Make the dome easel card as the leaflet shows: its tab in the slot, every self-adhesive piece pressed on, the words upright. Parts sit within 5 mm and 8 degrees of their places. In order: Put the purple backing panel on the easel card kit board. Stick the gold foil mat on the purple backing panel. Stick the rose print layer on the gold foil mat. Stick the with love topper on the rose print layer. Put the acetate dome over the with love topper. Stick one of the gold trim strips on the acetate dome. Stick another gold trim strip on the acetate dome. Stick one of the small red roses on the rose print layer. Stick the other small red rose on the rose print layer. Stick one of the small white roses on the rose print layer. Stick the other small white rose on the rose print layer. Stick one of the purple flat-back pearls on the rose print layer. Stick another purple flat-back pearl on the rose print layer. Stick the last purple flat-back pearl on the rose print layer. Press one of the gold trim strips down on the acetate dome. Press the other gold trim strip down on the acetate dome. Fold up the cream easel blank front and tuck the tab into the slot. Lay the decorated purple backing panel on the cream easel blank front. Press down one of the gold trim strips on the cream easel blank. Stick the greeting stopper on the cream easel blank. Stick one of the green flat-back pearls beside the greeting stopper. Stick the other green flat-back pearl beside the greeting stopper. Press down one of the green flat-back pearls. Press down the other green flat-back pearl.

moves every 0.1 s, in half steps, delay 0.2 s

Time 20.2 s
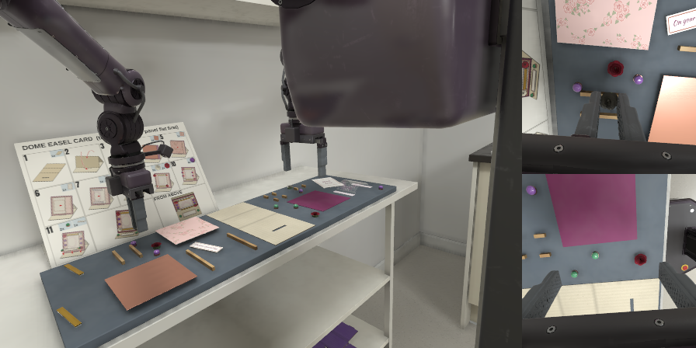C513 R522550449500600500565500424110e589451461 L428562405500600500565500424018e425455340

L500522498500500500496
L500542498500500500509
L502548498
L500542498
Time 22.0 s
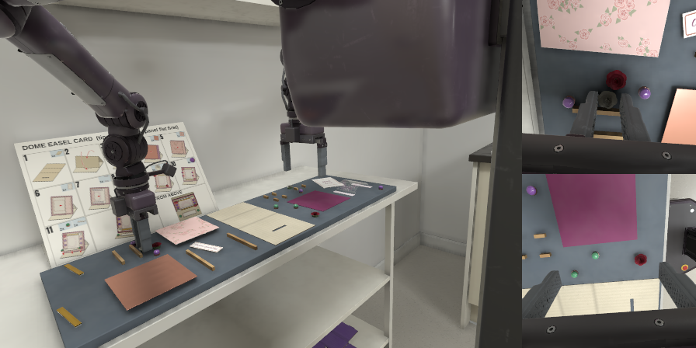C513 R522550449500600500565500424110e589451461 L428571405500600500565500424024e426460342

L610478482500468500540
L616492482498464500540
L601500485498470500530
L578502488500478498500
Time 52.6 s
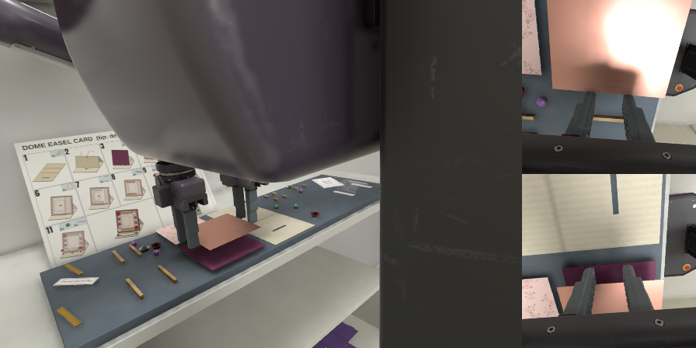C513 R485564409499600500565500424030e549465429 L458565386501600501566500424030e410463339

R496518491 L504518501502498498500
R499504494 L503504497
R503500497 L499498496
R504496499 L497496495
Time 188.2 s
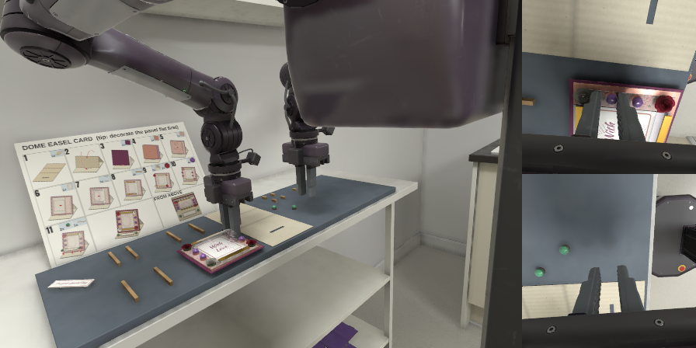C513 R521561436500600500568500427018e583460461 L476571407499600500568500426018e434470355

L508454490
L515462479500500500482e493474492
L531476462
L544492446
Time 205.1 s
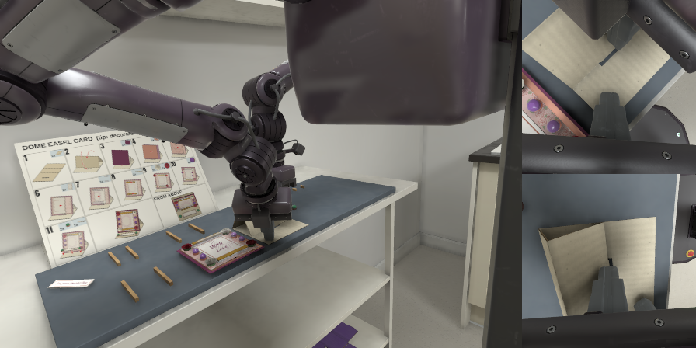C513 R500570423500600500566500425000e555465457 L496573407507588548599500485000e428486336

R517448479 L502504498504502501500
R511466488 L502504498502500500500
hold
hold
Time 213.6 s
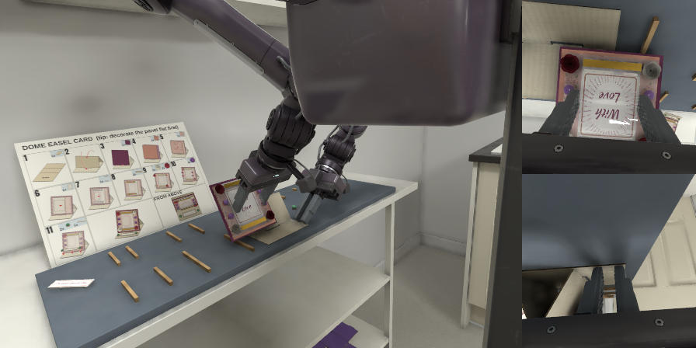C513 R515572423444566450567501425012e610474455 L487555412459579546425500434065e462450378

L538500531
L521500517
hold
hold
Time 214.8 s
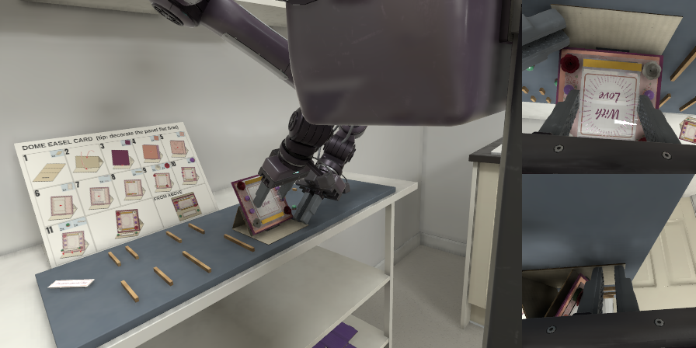C513 R515572423444566450567501425012e610474455 L497558423459579546425500434065e471455383

L495504503
hold
L498500500500500500513
hold
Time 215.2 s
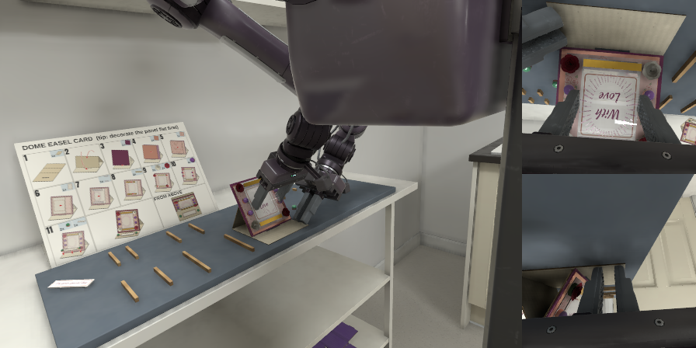C513 R515572423444566450567501425012e610474455 L496559424459579546425500434065e470456383

hold
hold
hold
hold
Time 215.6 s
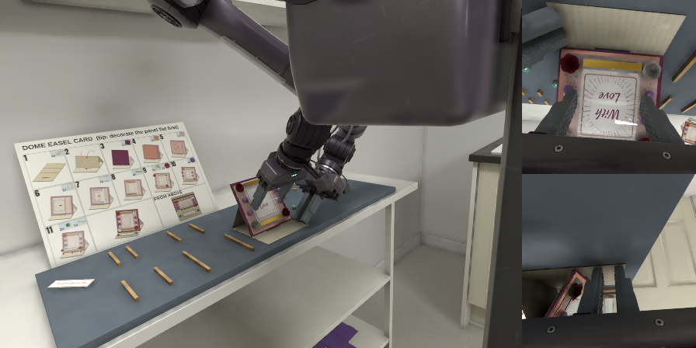C513 R515572423444566450567501425012e610474455 L496559424459579546425499434077e470456383

hold
hold
L506494491
L512494484
L517514479
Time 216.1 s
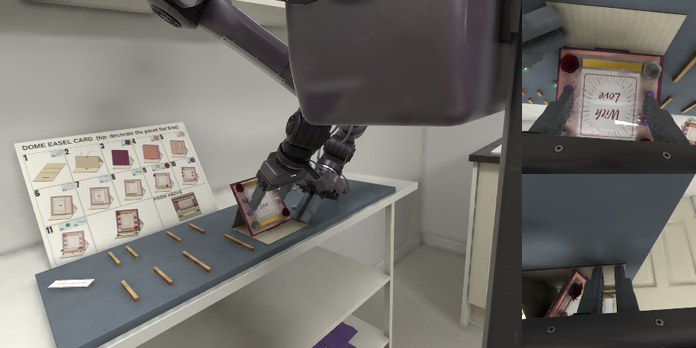C513 R515572423444566450567501425012e610474455 L496559424459579546425500434078e470456383

L519540477e516542510
L517550479e505562503
L512546482500500500468e500558500
L504528489e500536498
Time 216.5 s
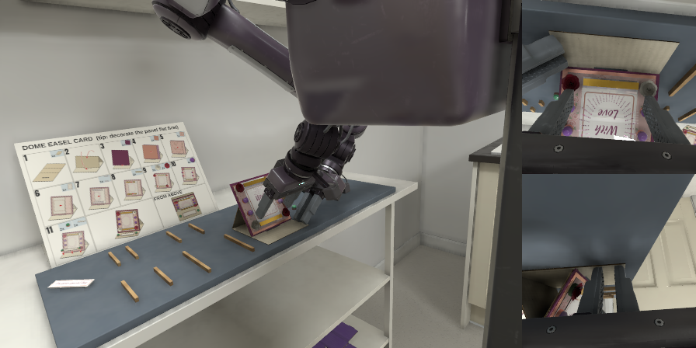C513 R515572423444566450567501425012e610474455 L500564420459579546425500434078e473460384

hold
L500500498
hold
hold
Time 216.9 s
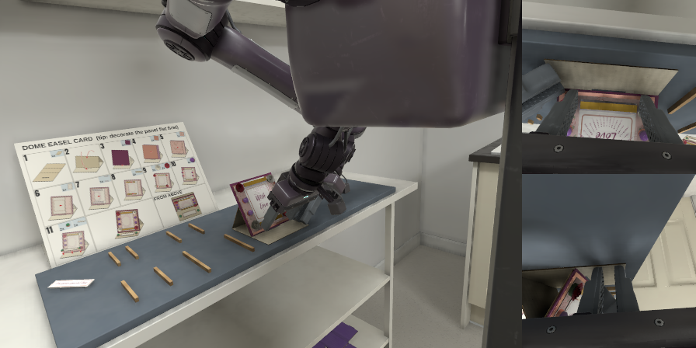C513 R515572423444566450567501425012e610474455 L501569418459579546425499434061e473468384

L498500498
L493504503
L490510510
L490510510
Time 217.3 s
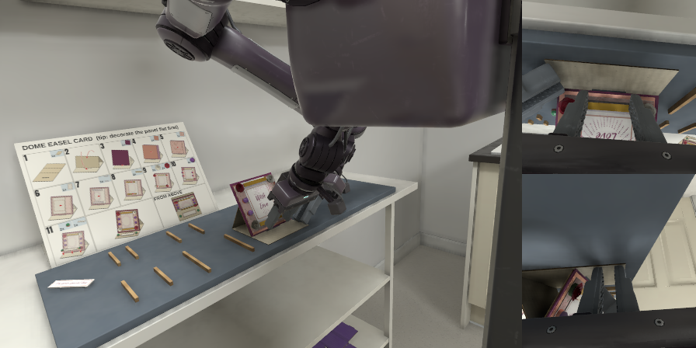C513 R515572423444566450567501425012e610474454 L501570418459579546425499434046e473468384

L492508507e489514494
L493506505e485516493
L493504503e493506496
R502510498 L501496496
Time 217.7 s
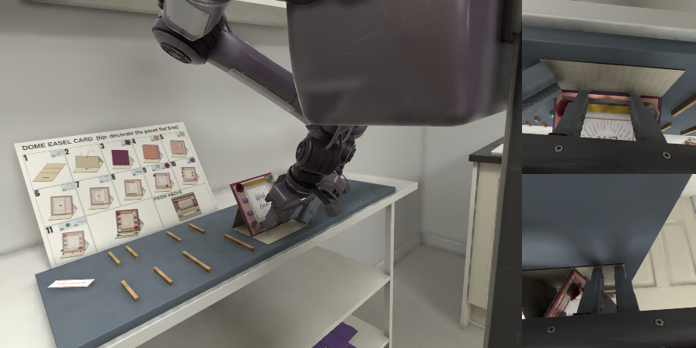C513 R515572423444566450567501425012e610474455 L500571420459579546425499434046e471469383

R502508498 L507484487
R504500501 L515464479497498497500
R508490502506500493500 L518450473491498492500e492458500
R520478512516500481500 L510460471478500479500e464430488
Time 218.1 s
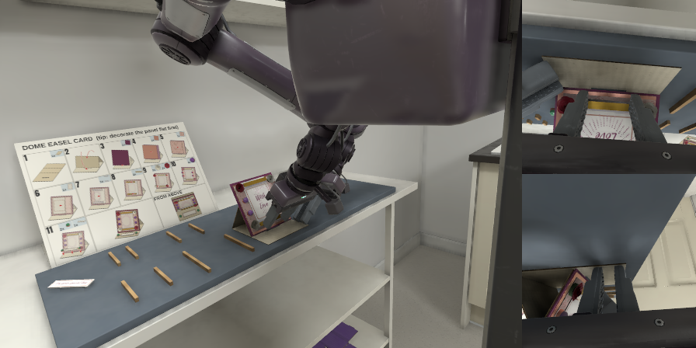C513 R515572423444566450567500425012e610474455 L501569418459579545425499434046e471470383

R537468528529500469500 L504476470462500465500e425440466
R545466538535500462500 L500484473457500460500e410476452
R549466539535500458500 L496488479461500463500e422498453
R545468538533500462500 L499492487476500477500e459502473
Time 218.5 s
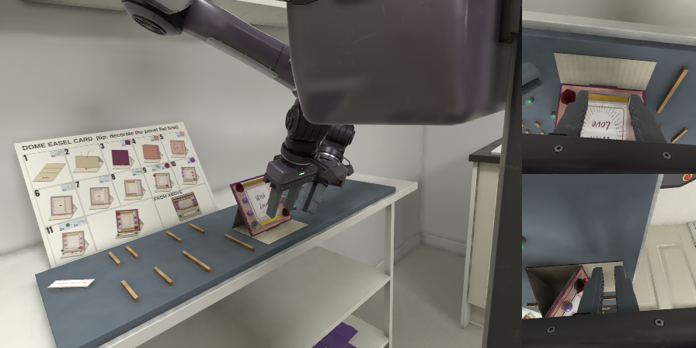C513 R521568428456581462566500425012e613469454 L503561413475593527426499433046e463458380

R540472533529500469500
R527484518516500481500
R512494502506500493500
hold
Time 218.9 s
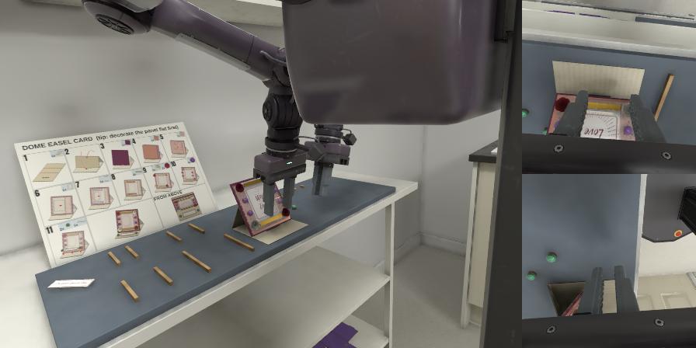C513 R530561436479596482566501425012e612463455 L502560411488598513425500433046e452458374

hold
hold
hold
R499500496
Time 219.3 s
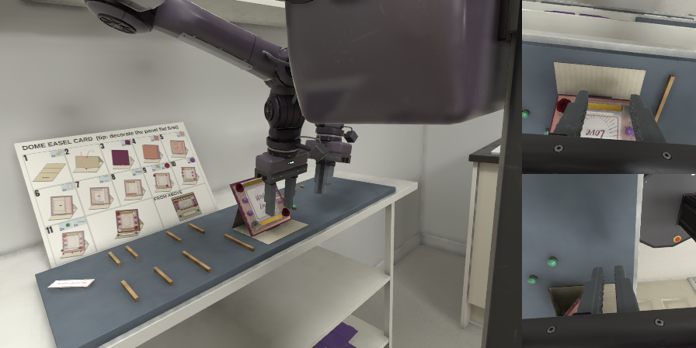C513 R530561436480597483566500425012e611462455 L503560411488598513425500433046e452458374

R499500496 L499500496
hold
hold
hold
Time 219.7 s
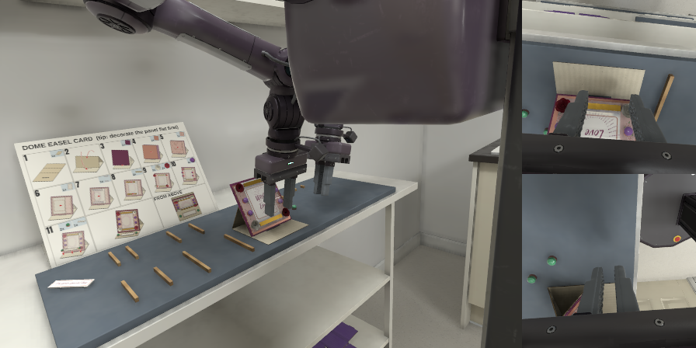C513 R530561436480597483566500425012e611462455 L502560411488598513425500433046e452458373

L477502481500500500538
L453504461
L428504444
L412504432500502498500
L404506433500506500500e430484414
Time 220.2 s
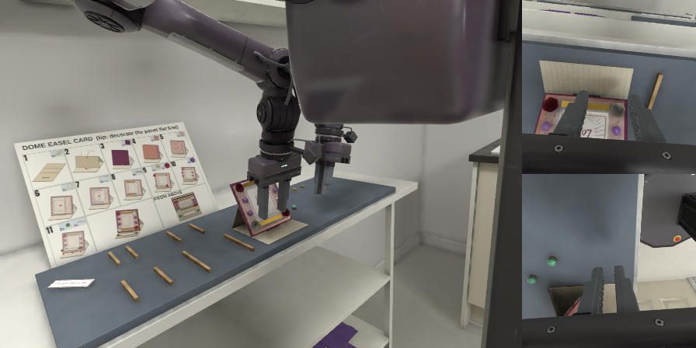C513 R530561436480596483566500425012e611462455 L497561407488598513425499433046e447457370

L403504438500510500500e438480405
L398502450498520500500e443480394
L393500463496528499500e452486390
L388500470496534499500e459506383
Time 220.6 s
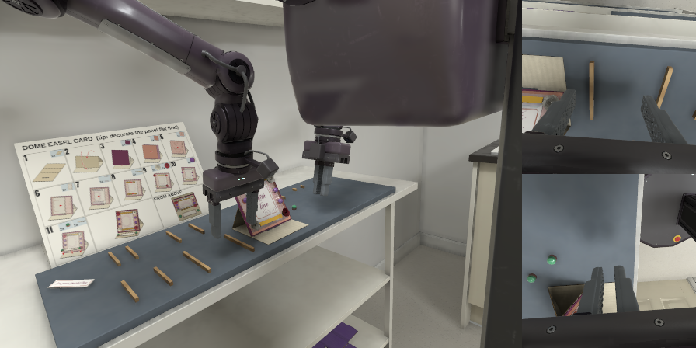C513 R530561436480597483566500425012e611462455 L476562393489598513423500437081e431454350

L388500470496536499500e468526381
L388500470496536499500e481528396
L388500468496536499500e492520412
L388498470496536499500e498508432
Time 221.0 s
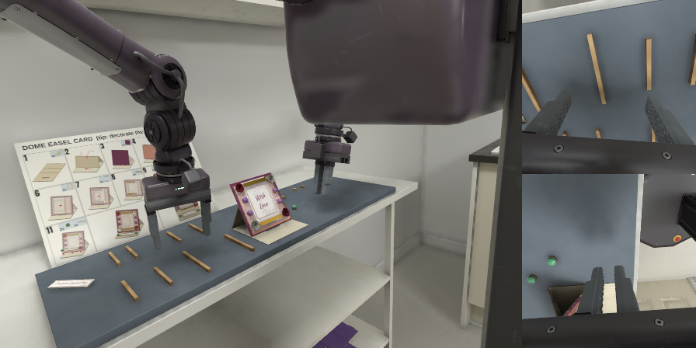C513 R530561436480596483566500425012e611462455 L452562387493599513410499457084e422455324

L387498472496536499500e501512449
L389498472496536499500e501510465
L394500471496534501500e501502486
L409498477498530502500e500494500
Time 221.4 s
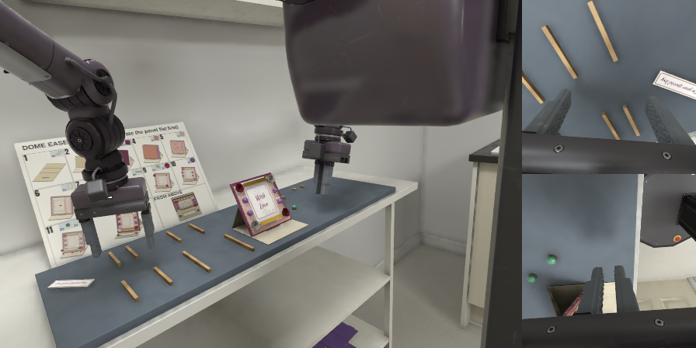C513 R530561436480597483566500425012e611462455 L426562380498599511401500483084e421458307

L430498481498522500500
L464498488498512500500
hold
L502498498
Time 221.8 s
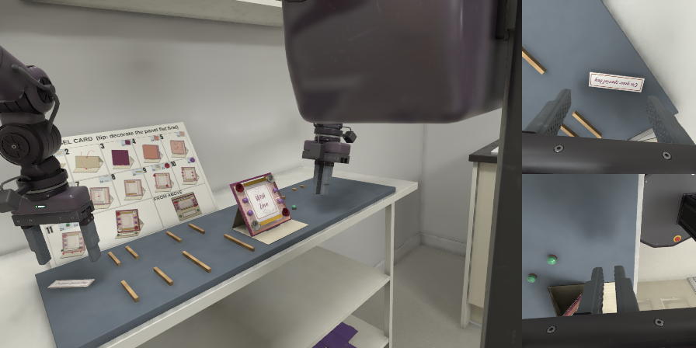C513 R530561436480597483566500425012e611462455 L405562375501600509400500505084e421458305

hold
L502498500
hold
L502510500
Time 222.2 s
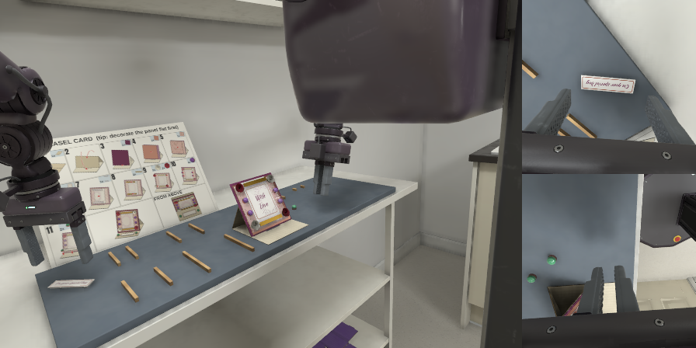C513 R530561436480597483566500425012e611462455 L404562375501600509400500507084e421458305

L502532500
L502546500500502500500
L502550500
L502540498
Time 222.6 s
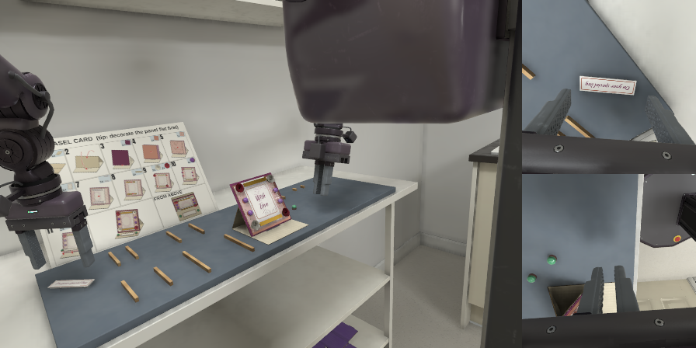C513 R530561436480597483566500425012e611462455 L404566375501600509400500507084e421459306

L502520498
L502506498502500502488
hold
L502498498500500500500
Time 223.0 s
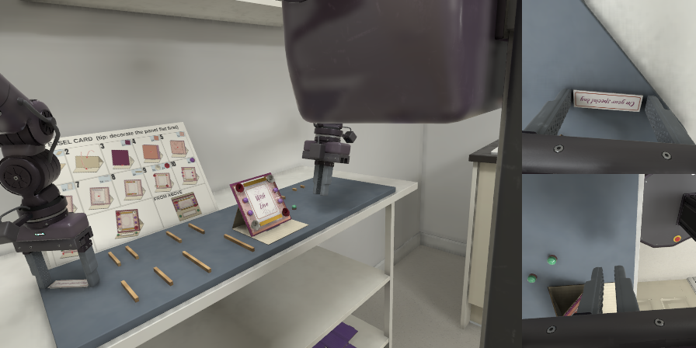C513 R530561436480597483566500425012e611462455 L404574375501600509400501508084e421463309

hold
hold
hold
L500484498
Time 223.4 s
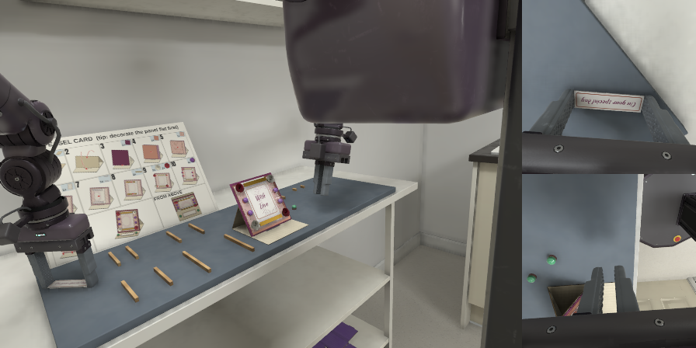C513 R530561436480597483566500425012e611462455 L404574375501600509400500508076e421463309

L502458498
L522444503500494500500
L555446510500484500500
L584460518500476500500
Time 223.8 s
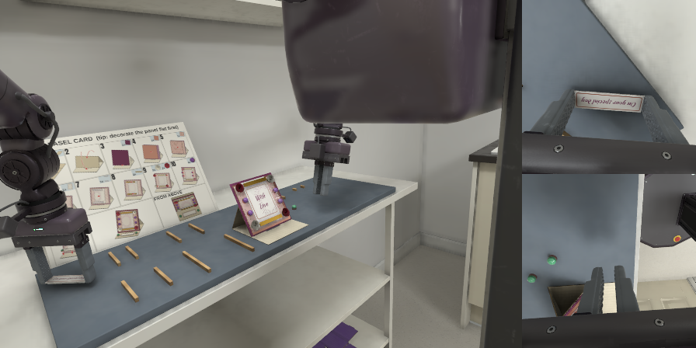C513 R530561436480597483566500425012e611462455 L404570375501600509400500508076e421461308

L605482524498468500500e499494526
L615498526498466500500
L617500527500464500500
L617500527500464498500
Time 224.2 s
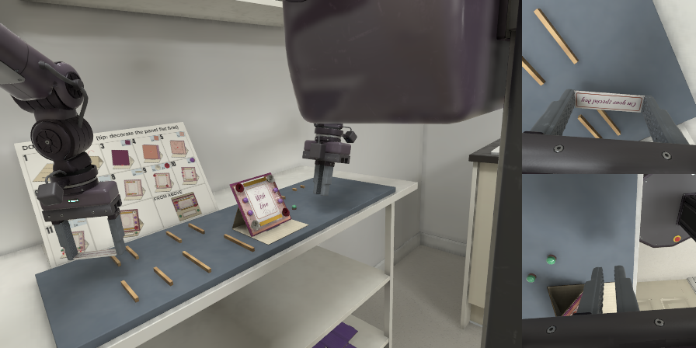C513 R530561436480597483566500425012e611462455 L421562379499600509400500490076e421458307

L617500527500464498500
L617500527500464500500
L617498525500464500500e514510597
L617498527500466500500e525512603
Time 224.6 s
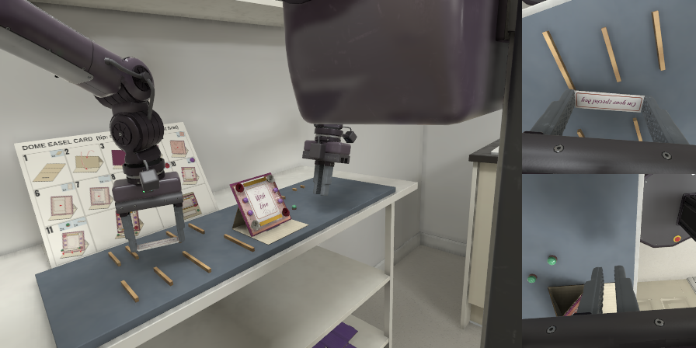C513 R530561436480597483566500425012e611462455 L447562386497600508407500464076e421461319

L617500529500466500500e534518607
L613500534500472498500e549516608
L609498546500484498500e560494613
L605498553502492500500e571494607
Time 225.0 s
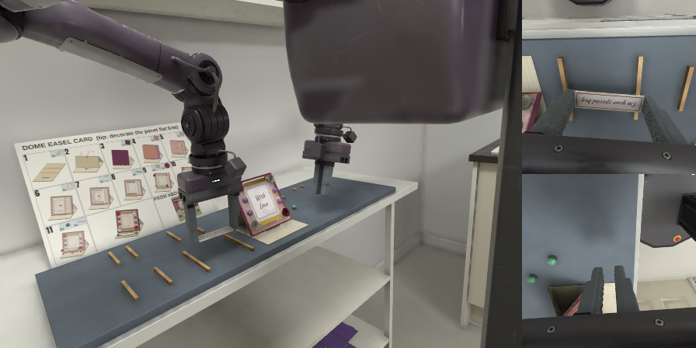C513 R530561436480597483566500425012e611462455 L473562392495600507420500441076e427464342

L603498556e585486602
L594500550500498500500e582488585
L573498540e566500557
L546498524
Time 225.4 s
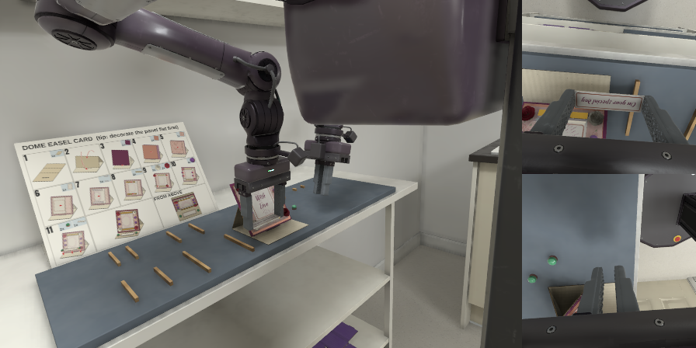C513 R530561436480597483566500425012e611462455 L497562404494600507425500434076e443463366

L517498508
hold
hold
hold
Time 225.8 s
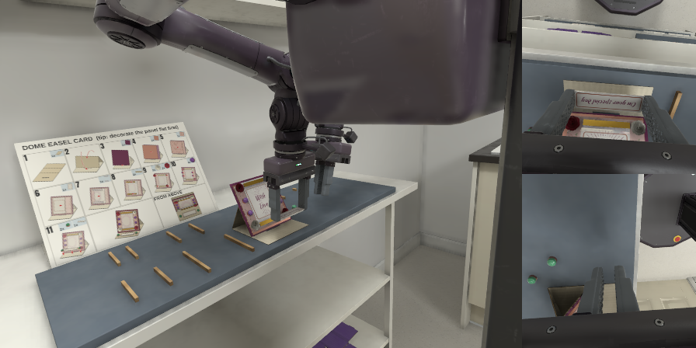C513 R530561436480596483566500425012e611462455 L508562410494600506425499434076e453463374

hold
hold
L502498498
hold
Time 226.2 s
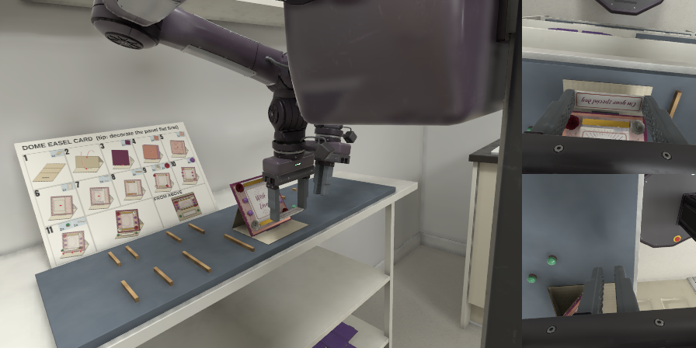C513 R530561436480597483566500425012e611462455 L508562410494600506425500434076e453463374

hold
hold
L490520510
L479540522
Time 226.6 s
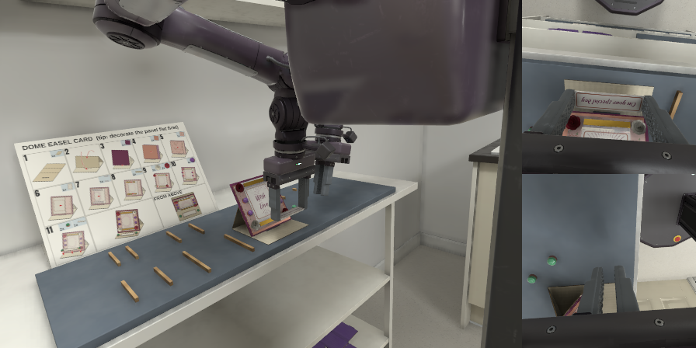C513 R530561436480597483566500425012e611462455 L508562410494600506425500434076e453463375

L479548520
L483546515
L491532506
L498512500502500500510
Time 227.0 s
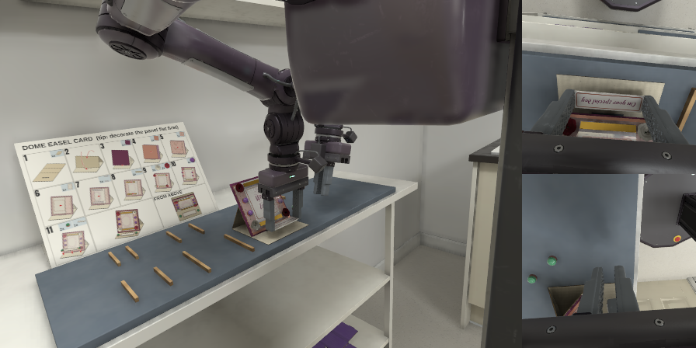C513 R530561436480597483566500425012e611462455 L505571415494600506425500434076e454467375

L501502496502500500506
hold
hold
hold
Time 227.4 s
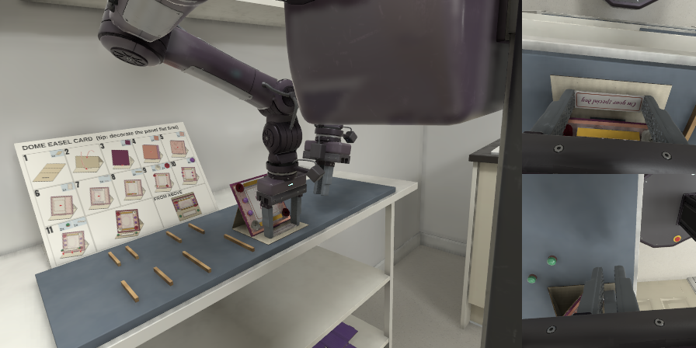C513 R530561436480597483566500425012e611462455 L504574415494600507425500434082e454469375

L501488496
L501478496500500500467
hold
L498494498
